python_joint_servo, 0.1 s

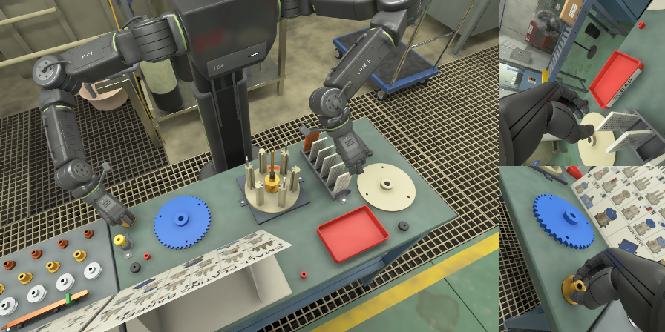R joints 116 117 -140 102 103 -39 -53, 314 -493 18, 0 0 -100, 89 46 0, 13, tips 12 25 104, 20 49 106, 5 52 105, -8 34 48, -18 35 43. L joints 106 30 -121 110 54 -73 82, 539 130 156, 1 31 -95, -100 4 0, 17, tips 13 -24 104, 20 -54 105, 5 -54 105, -8 -34 56, -18 -33 50. Torso joints 770. Base. Camera 837 -281 824, -53 21 -82, 44 90 -6
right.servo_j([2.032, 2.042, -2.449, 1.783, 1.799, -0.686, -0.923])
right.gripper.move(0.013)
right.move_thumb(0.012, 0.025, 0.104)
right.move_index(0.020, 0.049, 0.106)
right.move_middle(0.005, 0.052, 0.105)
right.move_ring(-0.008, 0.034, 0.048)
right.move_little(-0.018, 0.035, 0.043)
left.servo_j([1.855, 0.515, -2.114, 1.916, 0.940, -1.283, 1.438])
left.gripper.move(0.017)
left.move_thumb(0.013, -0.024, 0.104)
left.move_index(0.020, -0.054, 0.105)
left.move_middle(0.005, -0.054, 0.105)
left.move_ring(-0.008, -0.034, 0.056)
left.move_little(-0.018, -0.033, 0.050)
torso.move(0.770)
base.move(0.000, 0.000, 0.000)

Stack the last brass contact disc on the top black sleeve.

right.servo_j([2.032, 2.042, -2.448, 1.784, 1.799, -0.687, -0.922])
right.gripper.move(0.000)
right.move_thumb(0.013, 0.034, 0.102)
right.move_index(0.019, 0.046, 0.103)
right.move_middle(0.005, 0.048, 0.104)
left.servo_j([1.856, 0.513, -2.115, 1.916, 0.942, -1.284, 1.439])
left.move_ring(-0.009, -0.034, 0.056)
